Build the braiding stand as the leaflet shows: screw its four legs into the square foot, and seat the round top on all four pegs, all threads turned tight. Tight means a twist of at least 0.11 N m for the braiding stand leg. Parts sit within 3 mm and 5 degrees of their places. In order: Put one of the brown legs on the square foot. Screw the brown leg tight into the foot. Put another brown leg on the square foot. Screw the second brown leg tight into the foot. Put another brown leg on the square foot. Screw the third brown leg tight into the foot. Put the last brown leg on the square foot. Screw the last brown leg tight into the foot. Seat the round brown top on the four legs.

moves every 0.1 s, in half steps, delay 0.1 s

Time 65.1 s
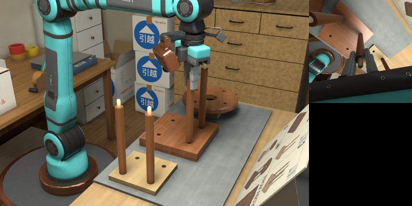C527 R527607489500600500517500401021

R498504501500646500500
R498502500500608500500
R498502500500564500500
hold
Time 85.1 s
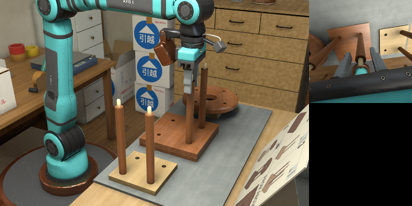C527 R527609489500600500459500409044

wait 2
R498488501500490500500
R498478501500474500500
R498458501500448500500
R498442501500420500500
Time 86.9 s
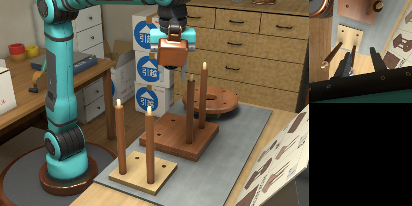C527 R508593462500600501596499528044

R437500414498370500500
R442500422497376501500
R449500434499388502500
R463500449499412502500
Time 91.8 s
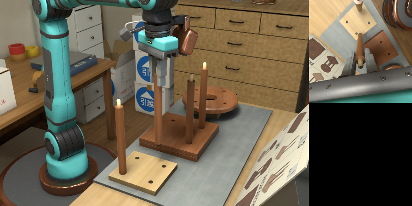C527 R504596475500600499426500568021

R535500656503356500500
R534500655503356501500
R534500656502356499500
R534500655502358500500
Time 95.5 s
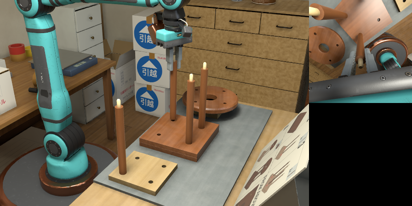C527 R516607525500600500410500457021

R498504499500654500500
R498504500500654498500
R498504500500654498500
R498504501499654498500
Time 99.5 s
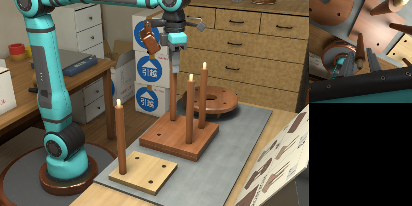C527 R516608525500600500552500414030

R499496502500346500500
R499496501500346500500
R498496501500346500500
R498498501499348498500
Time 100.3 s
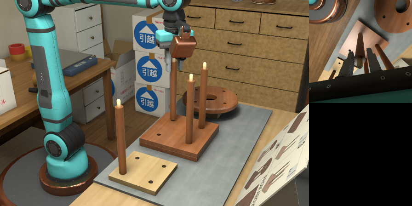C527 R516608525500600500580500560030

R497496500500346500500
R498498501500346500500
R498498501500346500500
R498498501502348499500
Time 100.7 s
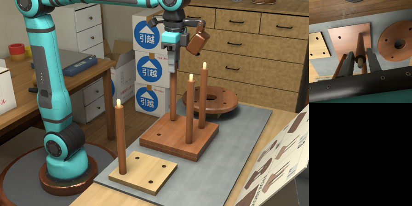C527 R516608525500600500508500600030

R498498500502348500500
R498496500502348500500
R497496501500346500500
R497496501500346500500
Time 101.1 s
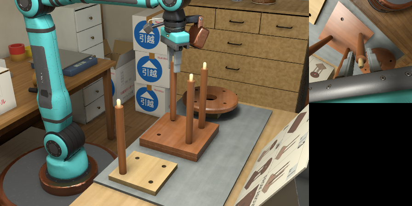C527 R516608525500600500432500573030

R499498501500346500500
R498498501500346500500
R498498501500346500500
R498498500500346500500
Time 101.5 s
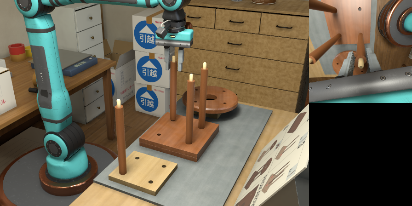C527 R516608525500600500400500498030

R498496500500348500500
R498496500500354500500
R497498501500394500500
R499498502500438500500
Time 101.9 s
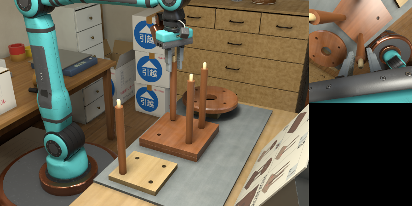C527 R516607525500600500425500433030

hold
R498498501500492500470
hold
hold
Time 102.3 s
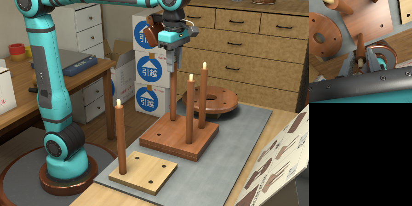C527 R516608525500600500439500421021

hold
R498498501500508500500
R498498501500546500500
R498498501500592500500
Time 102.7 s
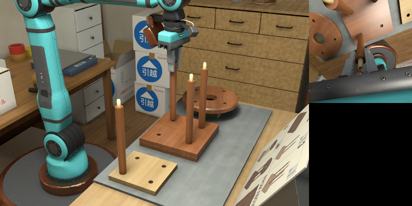C527 R516608525500600500434500425021

R499498501500626500500
R497498500500644500500
R497498501500650500500
R497498501500652500500
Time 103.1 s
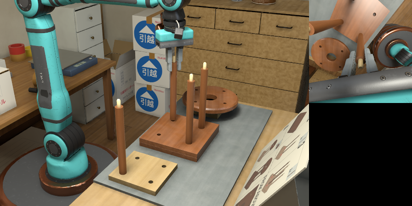C527 R516608525500600500401500487021

R500498502500654500500
R500498502500654500500
R501498502500654500500
R500498500500654500500
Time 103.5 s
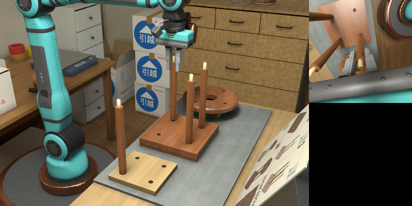C527 R516608525499600500431500573021

R500500500499654498500
R500500500498654499500
R500500500498654499500
R500500500499654498500
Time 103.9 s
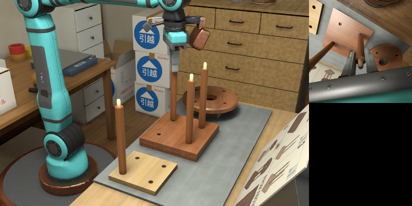C527 R516608525499600500498500600021

R500500500498654498500
R500500500498652498500
R499498498498652501500
R498498497500654500500
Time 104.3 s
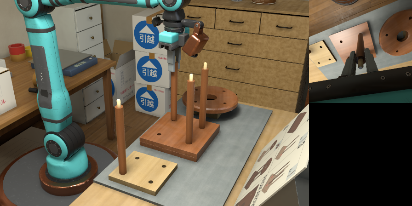C527 R516608526500600500573500569021

R497498497500654500500
R498500496498654499500
R499500497497654501500
R498500498498654502500
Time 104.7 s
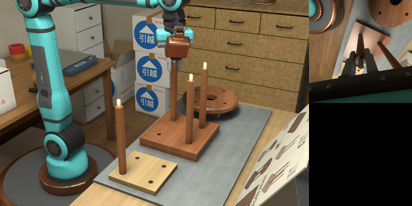C527 R516608525500600501600500492021

R496500498498654502500
R497500497498654501500
R498498496500654500500
R497498497500654500500
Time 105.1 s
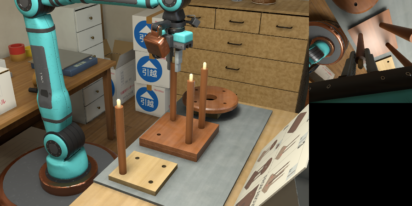C527 R516608525500600500561500420021

R497498498500654500500
R498498499500646500500
R498498500500606500500
R498498500500562500500
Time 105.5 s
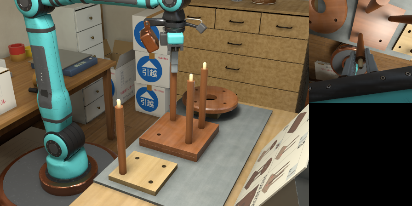C527 R516608525500600500487500401021

hold
hold
hold
hold
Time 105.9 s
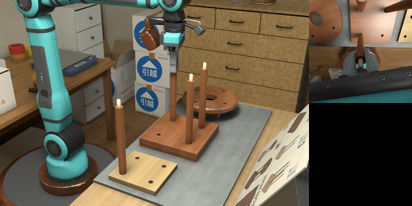C527 R516608525500600500476500403021

R498498499500500500510
R498498500500500500509
hold
hold
R498498500500492500500
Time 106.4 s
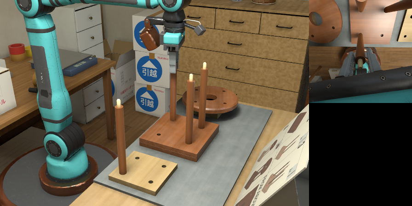C527 R516608525500600500476500403030

R498498500500454500500
R498498500500408500500
R498498502500372500500
R498498502500356500500
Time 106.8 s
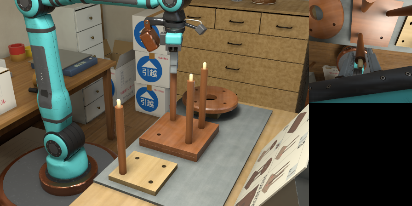C527 R516608525500600500504500400030

R498498502500350500500
R497498501500348500500
R497498501500346500500
R499496501499346499500
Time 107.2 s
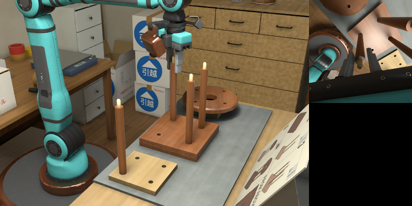C527 R516608525499600500575501434030

R497496502499346498500
R497498503499346498500
R496498503500346500500
R498498500500346500500
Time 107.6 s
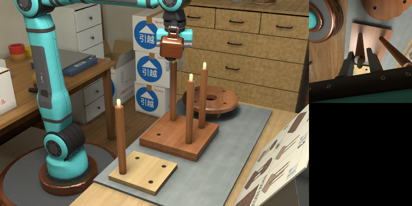C527 R516608525500600500597500523030

R498498500500346500500
R497498501500346500500
R497498500500348500500
R496498501502348499500
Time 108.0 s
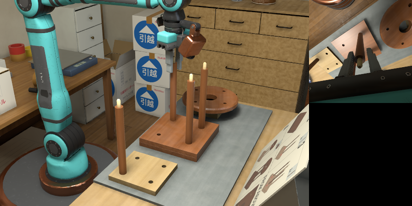C527 R516608525500600499548501588030

R497498499502348499500
R497498499502346499500
R498498500500346500500
R498498500500346500500
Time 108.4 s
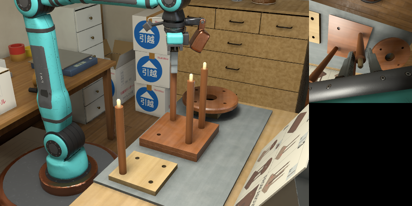C527 R516608525500600500467500595030

R497498501500346500500
R497498501500346500500
R499498501500346500500
R498496501500346500500
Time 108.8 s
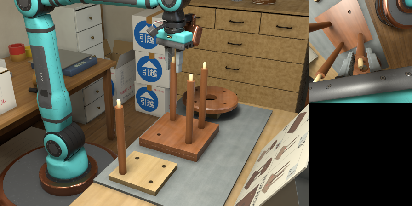C527 R516608525500600500412500548030

R498496501500346500500
R498498500500348500500
R498498500500348500500
R498498501500354500500
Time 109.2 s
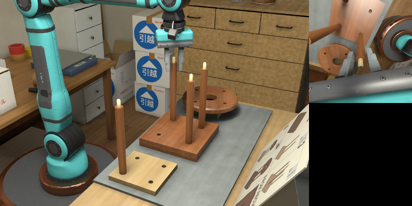C527 R516608525500600500405500467030

R499498502500392500500
hold
hold
R498498501498492501470
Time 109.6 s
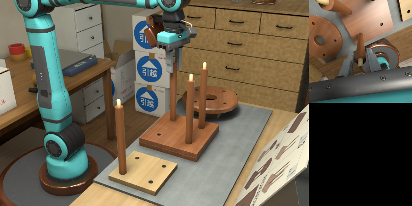C527 R516608525500600500437500422030

hold
hold
R498498501500500500500
R498498501500508500500
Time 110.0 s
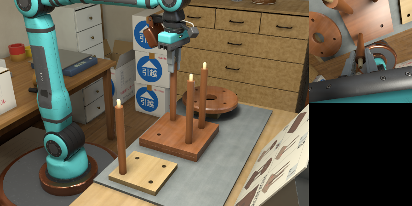C527 R516608525500600500439500421021

R498498501500546500500
R498498501500592500500
R498498501500628500500
R499498502500644500500
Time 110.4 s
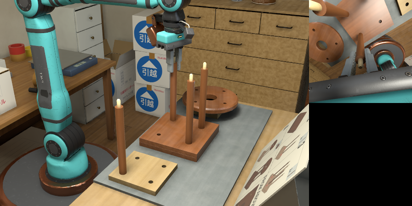C527 R516608525500600500409500458021

R497498501500650500500
R497498501500652500500
R498498502500654500500
R498498502500654500500
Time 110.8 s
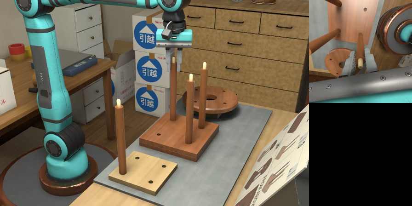C527 R516608525500600500408500539021

R498498501500654500500
R498498501500654500500
R498498501500654500500
R499498502500654500500
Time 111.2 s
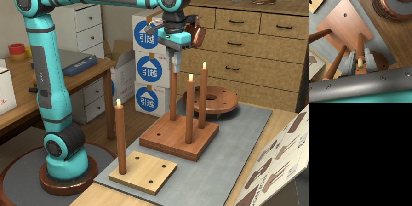C527 R516609525500600500467500594021

R499498502500652500500
R500498500500652500500
R500498500500654500500
R500498500500654500500
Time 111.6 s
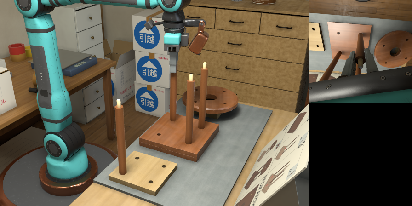C527 R516609525500600500548500588021

R500498500500654500500
R498498501500654500500
R497498500500654500500
R497498501500654500500
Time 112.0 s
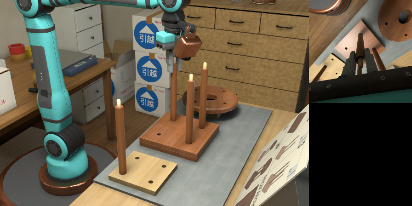C527 R516609525500600500594500533021

R498498499500654500500
R498498500500654500500
R498498498500654500500
R498498499500652500500
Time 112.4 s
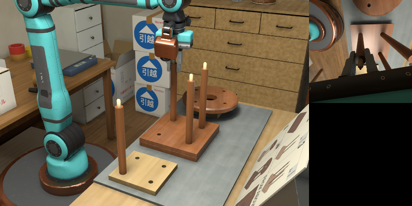C527 R516609525500600500588500452021

R497498499500652500500
R497498500500654500500
R496498499500654500500
R496498500500646500500
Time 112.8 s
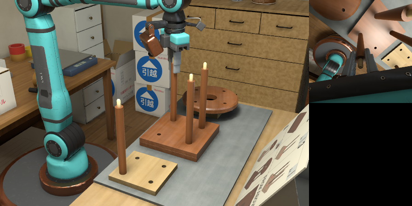C527 R516609525500600500523500403021

R496498499500608500500
hold
hold
hold
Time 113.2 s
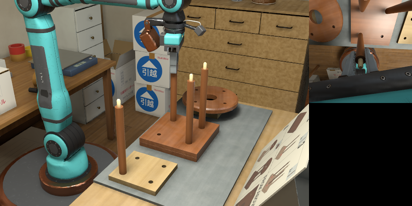C527 R516609525500600500477500403021

hold
hold
R496498501500500500510
R496498501500500500509
hold
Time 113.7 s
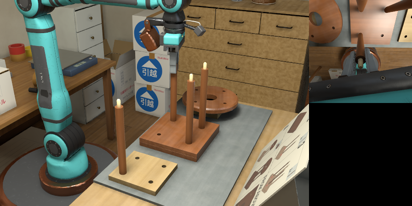C527 R516609525500600500476500403031

R498498500
R498498500500492500500
R498498500500462500500
R498498500500424500500
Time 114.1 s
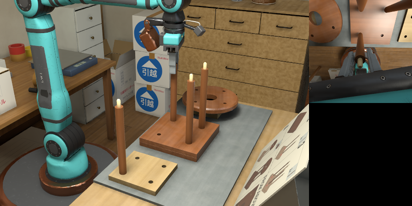C527 R516609525500600500481500402030

R498498500500396500500
R498498500500382500500
R498498500500376500500
R500498500500376500500
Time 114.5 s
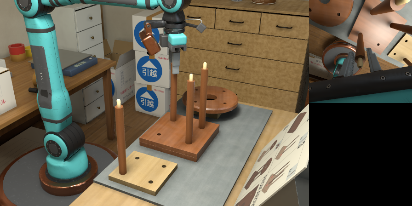C527 R516609525500600500547500412030

R500498500500374500500
R499498502500374500500
R499498501499374499500
R498496501499382498500
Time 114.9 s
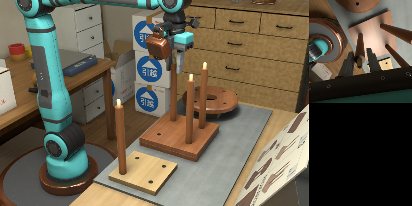C527 R516609525499600500589501454030

R498496501499414498500
R498498501500450500500
hold
R498498500500492500470
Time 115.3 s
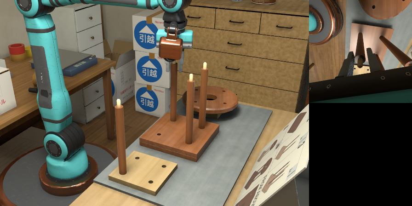C527 R516609525500600500599500489030

hold
hold
hold
R498498500500508500500
R498498500500546500500
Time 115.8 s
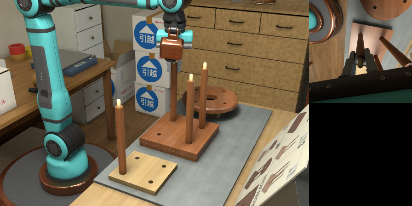C527 R516609525500600500600500491021

R498498500500590500500
R498498500500624500500
R498498501500640500500
R498498501500646500500
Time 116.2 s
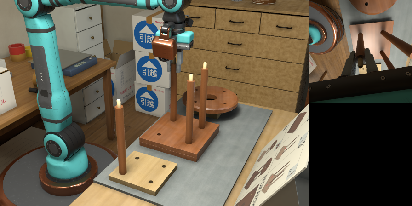C527 R516609525500600500585500447021

R498498501500646500500
R500498500500638500500
R500498500500624500500
R500498500500606500500
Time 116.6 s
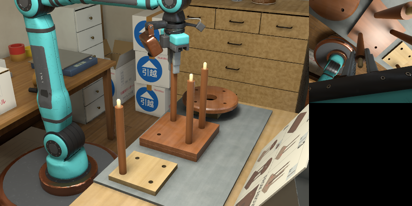C527 R516609525500600500516500401021

R498498500500586500500
R498498500500558500500
R498496498500534500500
hold
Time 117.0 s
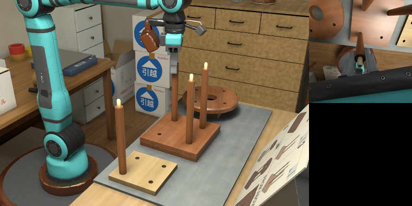C527 R516609526500600500481500402021

hold
R498498498
hold
R498498499500502500523
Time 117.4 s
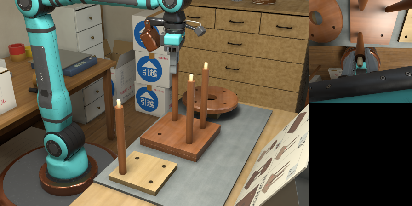C527 R516609526500600500477500403021

hold
hold
hold
hold
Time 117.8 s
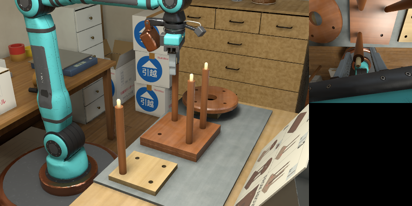C527 R516609525500600501476500403044

hold
R498484500498488499500
R498468500500476498500
R498444500500450500500
R496426499500426500500
R490424485500400500500
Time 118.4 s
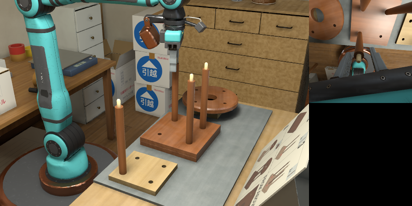C527 R516604525500600500492500400044

R479430469500384500500
R463450439500376500500
R449466415500376500500
R438482397498378499500
